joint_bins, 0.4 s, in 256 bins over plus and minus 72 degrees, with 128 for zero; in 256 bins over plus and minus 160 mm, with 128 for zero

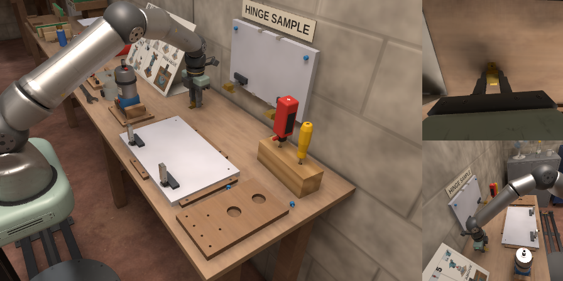R joints 2 55 29 72 -26 59 23, 662 157 15, 0 1 -100, 12 -99 -1, 25. Torso joints 450. Camera 90 -778 624, 46 67 -58, 83 -56 1

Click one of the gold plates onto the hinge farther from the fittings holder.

131 124 132 130 127 131 127 1 128
